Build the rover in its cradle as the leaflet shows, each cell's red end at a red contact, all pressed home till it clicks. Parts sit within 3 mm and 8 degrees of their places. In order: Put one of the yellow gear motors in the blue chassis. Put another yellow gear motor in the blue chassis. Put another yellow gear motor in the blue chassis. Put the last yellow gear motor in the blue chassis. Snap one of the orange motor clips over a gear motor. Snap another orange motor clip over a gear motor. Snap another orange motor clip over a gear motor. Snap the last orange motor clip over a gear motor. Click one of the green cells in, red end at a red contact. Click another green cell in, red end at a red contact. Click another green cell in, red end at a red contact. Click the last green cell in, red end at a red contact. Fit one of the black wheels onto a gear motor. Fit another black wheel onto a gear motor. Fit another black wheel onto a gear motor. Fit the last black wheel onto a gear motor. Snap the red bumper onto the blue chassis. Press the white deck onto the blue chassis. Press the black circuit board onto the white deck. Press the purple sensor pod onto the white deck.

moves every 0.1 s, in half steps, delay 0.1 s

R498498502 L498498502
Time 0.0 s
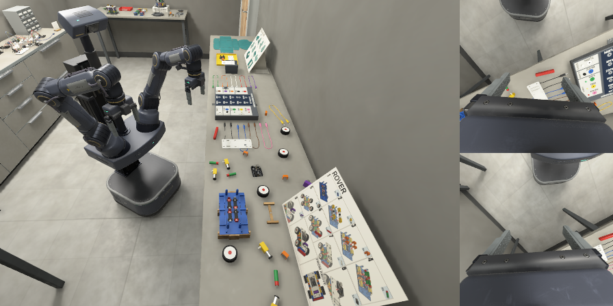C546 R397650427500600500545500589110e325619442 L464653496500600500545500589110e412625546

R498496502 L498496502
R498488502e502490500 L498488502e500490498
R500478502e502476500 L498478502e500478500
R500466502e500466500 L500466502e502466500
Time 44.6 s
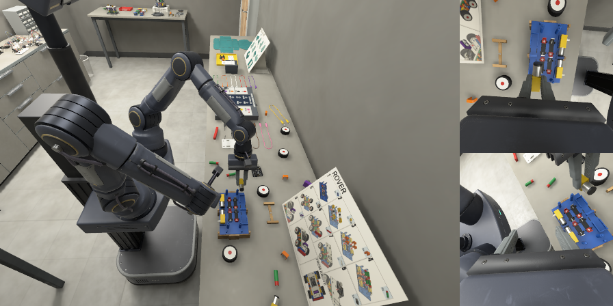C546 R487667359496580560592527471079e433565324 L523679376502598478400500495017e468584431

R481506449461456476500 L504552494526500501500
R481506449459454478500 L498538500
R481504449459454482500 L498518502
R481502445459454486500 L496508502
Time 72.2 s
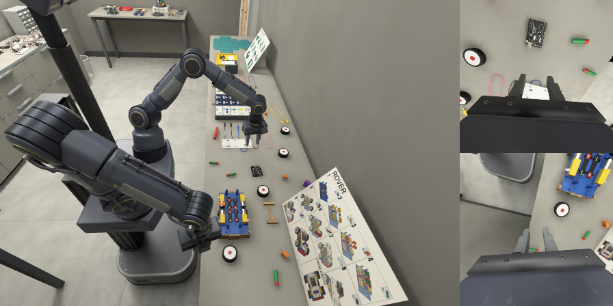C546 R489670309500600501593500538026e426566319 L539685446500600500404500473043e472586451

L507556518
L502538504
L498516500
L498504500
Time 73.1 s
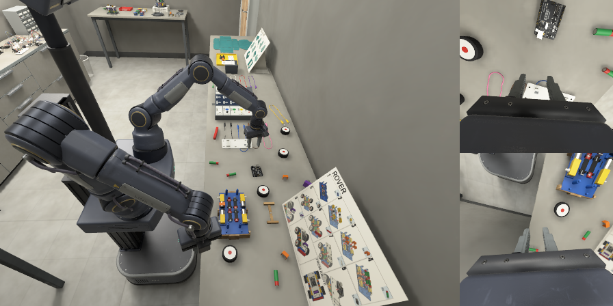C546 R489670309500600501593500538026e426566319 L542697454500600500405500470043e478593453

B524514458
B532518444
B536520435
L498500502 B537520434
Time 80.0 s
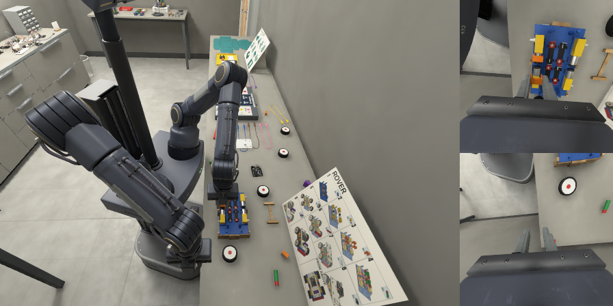C546 R484670298500600501600500505026e428566328 L504691358500600500600500505023e507585421

L498504502
L500514502
L500526504
L502534504
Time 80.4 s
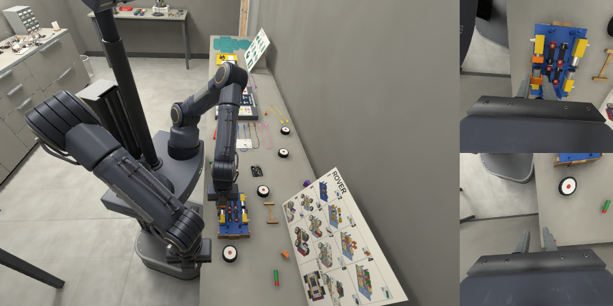C546 R484670298500600501600500505026e428566328 L504693358500600500600500505023e507585420

L500532504e513518489
L500522504
L498518502
L498520502
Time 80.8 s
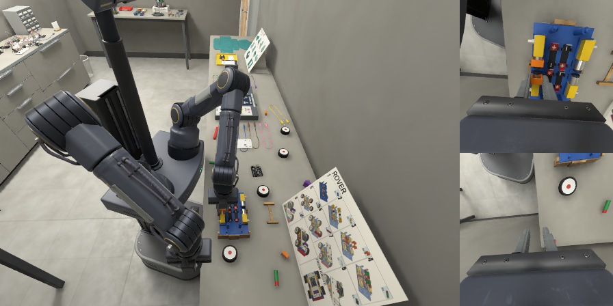C546 R484670298500600501600500505026e428566328 L504699358500600500600500505023e509589418

L498520502
L500520502
L500520502
L500528504
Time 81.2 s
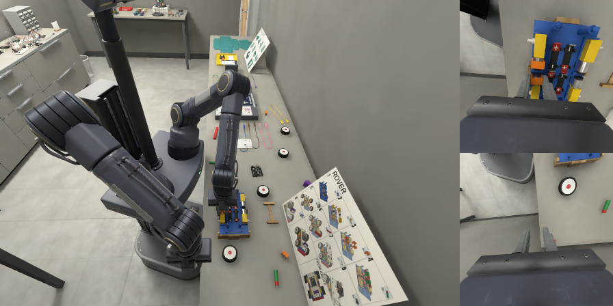C546 R484670298500600500600500505026e428566328 L504702358500600500600500505023e510590416

L500528504
hold
hold
L500518504
L500508504
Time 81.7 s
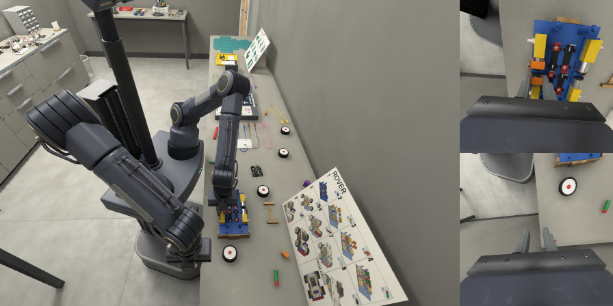C546 R484670298500600500600500505026e429565329 L504702358500600500600500505023e510590415

L500502504
L500500504500500500510
L500500504500500500506
hold
hold
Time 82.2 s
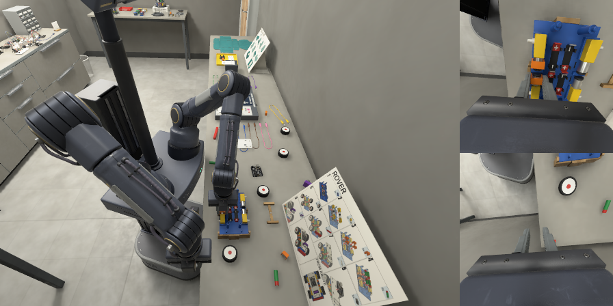C546 R484670298500600501600500505026e428566328 L504702358500600500600500505023e510590416

hold
L498498502
R500500504 L498496502
R510500507500498500500 L498486500
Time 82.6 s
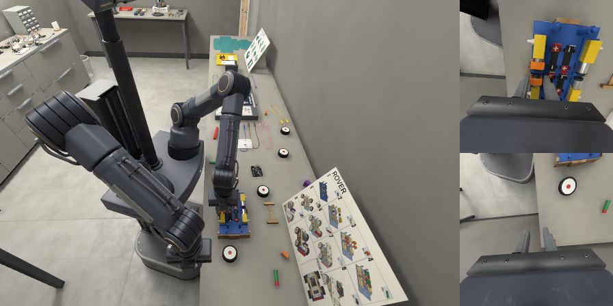C546 R484670298500600501600500505026e428566328 L504702359500600500600500505029e510590416

R524502509500490500503 L500472502
R545506515500474500500 L500450502
R561510521500456500507 L502430508
R573510524500444500500 L508422531
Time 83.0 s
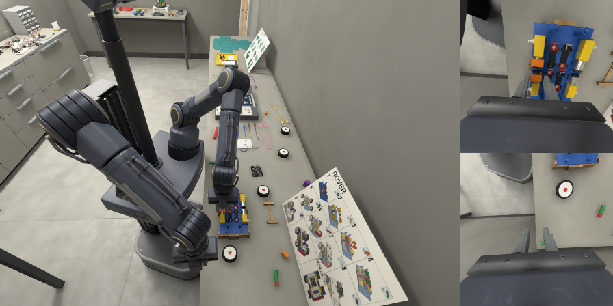C546 R490671299500600501599500513029e435565330 L504697359500600500600500505029e509588418

R575512524500438498504 L517430557
R579512524500436498500 L526450580
R579512524498436498503 L531470590
R579512524498436498500 L533478596
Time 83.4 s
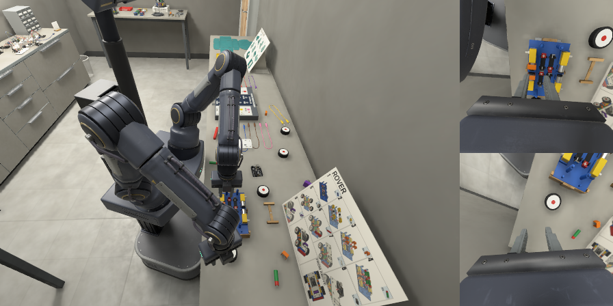C546 R506674304500600501584500555037e450567332 L508682369500600500600500505029e506579434

R579512524500436498504 L533478598
R577512524500436500500 L533478596
R577512524500436500500 L533480596
R579512522500436498500 L533480598
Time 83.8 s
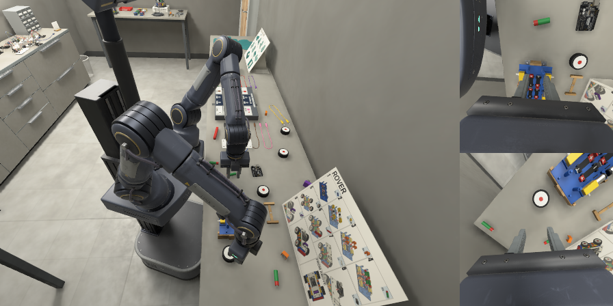C546 R523677309500600500549500587044e464572332 L515678389500600500600500505029e502574452

R579512522500436498500 L533478598
R579512522500436498500 L535478598
R579512524500436498500 L533478596
R577512522500436498500 L529480588
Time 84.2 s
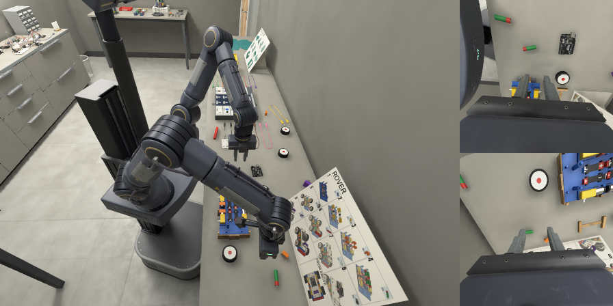C546 R538679313500600501509499600044e476580331 L521674407500600500600500505029e492571468

R577514522498434500500 L526482578
R575520520498436500500 L519488555
R571530522500438498500 L510492535
R549546515500448498500 L503496516
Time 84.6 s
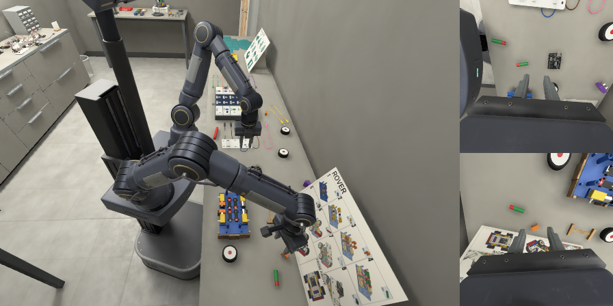C546 R557683319500600500456500590044e488590330 L528670426500600500600501505029e483569475

R530560510500458498500
R512552503500478498500
R502534500
R498516500
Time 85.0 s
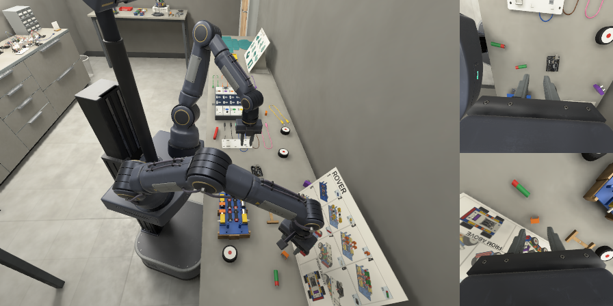C546 R565693321500600500432500573044e495600329 L529670428500600500600500505029e482569476

R496504500500500500500
hold
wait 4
L498500498
hold
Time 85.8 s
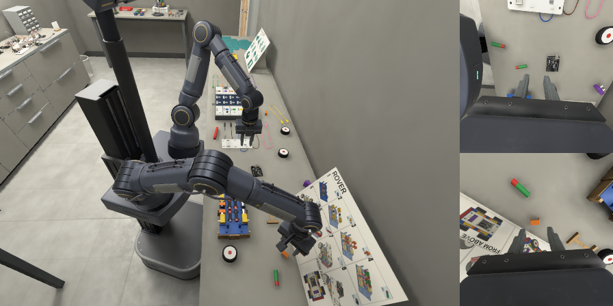C546 R565696321500600500431500573044e496601329 L529670428500600500600500505029e482569476

L498498500500500498500
L498498500
hold
R498506500
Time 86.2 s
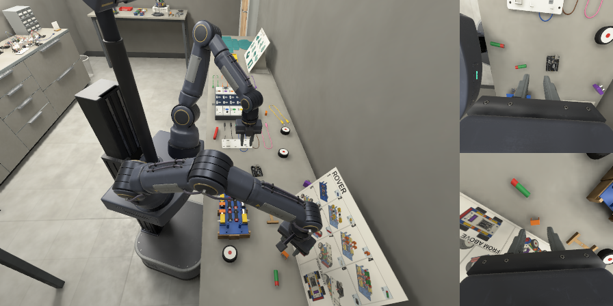C546 R565696321500600500431500573044e496601329 L529670428500600500600500505029e482569475

R498520498
R498540496
R500558496
R500562498
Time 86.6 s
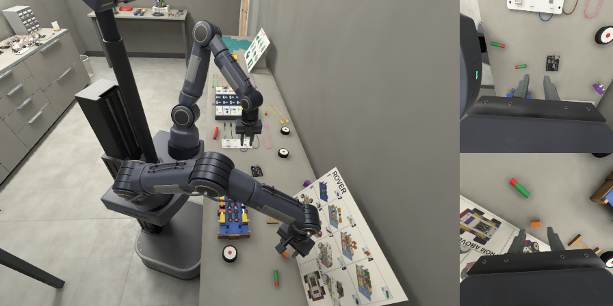C546 R565701321500600500431500573044e497603328 L529670428500600500600500505029e482569475

R498550500
R498526500
R498510500
hold
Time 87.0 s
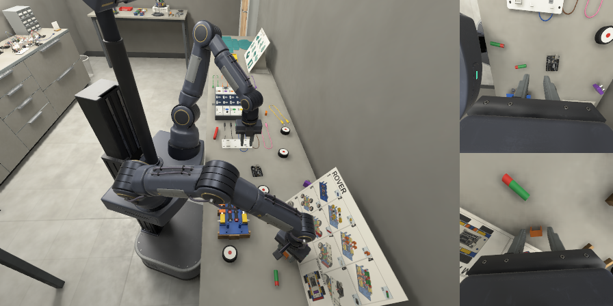C546 R565711320500600500431500573044e500609328 L529670428500600500600500505029e482569475

hold
R498498500500500500460
R498498500500500500460
R498498500500500500460
R498498500500500500460
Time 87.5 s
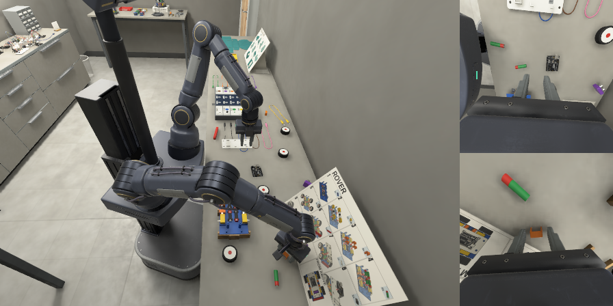C546 R565712320500600500431500573040e501609328 L529670428500600500600500505029e482569475

hold
hold
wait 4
R498488502
R498472502
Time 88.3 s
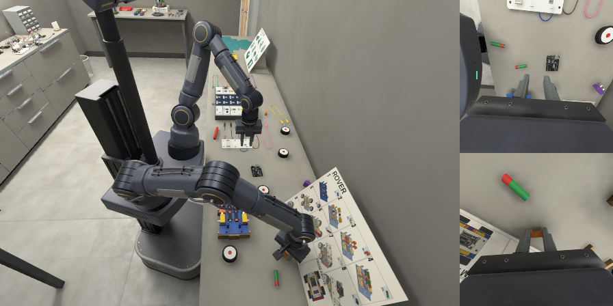C546 R565712320500600500431500573024e501609328 L529670428500600500600500505029e482569475

R496446502500496500500
R492428506500492500500
R475424523500480500500
R456432544500468500500e459434516
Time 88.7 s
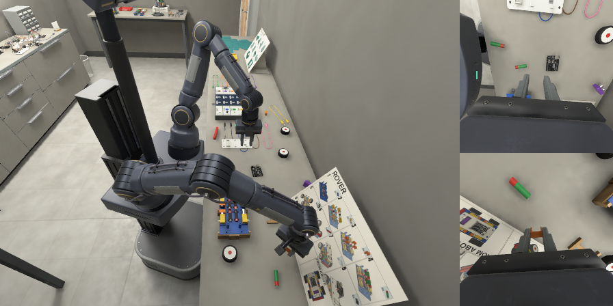C546 R564700321500600500428500570024e497603328 L529670428500600500600500505029e482569475

R441446561500460500500
R432462566500460500500
R428468570500458500500
R428470570500458502500
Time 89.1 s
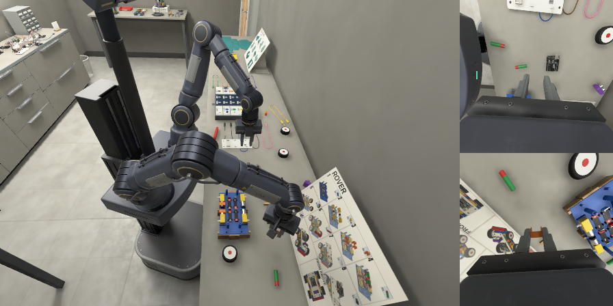C546 R552690334501600500411501546024e487589331 L529670428500600500600500505029e482569475

R428470572500460502500
R428472570500460500500
R428474572500460500500
R430482568500460500500
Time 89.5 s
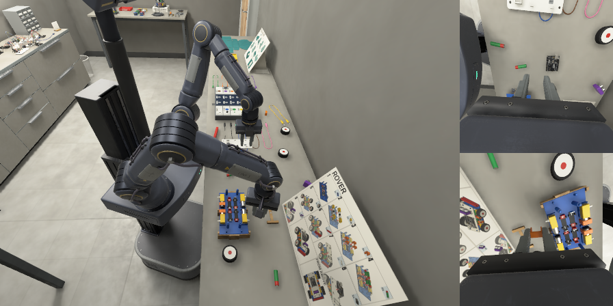C546 R537684349501600500402501518024e476579334 L529670428500600500600500505029e482569475

R445510555500466502500
R462540536502474502500
R481544517502486500500
R492532506
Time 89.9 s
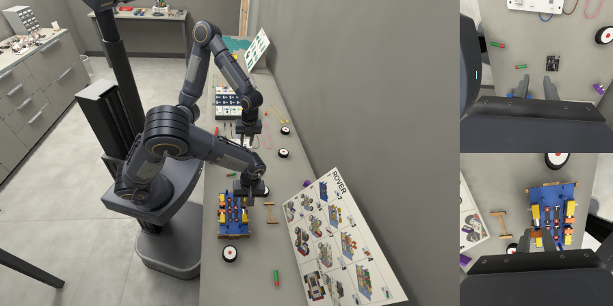C546 R527688359500600500400500495024e473576336 L529670428500600500600500505029e482569475

R498516500
R498504498500500500500
hold
hold
R500506500
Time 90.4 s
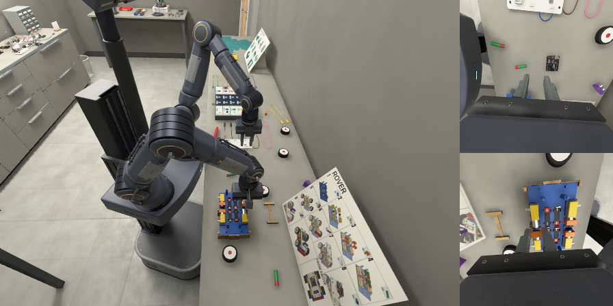C546 R526691359500600500400500494024e475577336 L529670428500600500600500505029e482569475

R500516500
R500528498
R498534498
R498530498
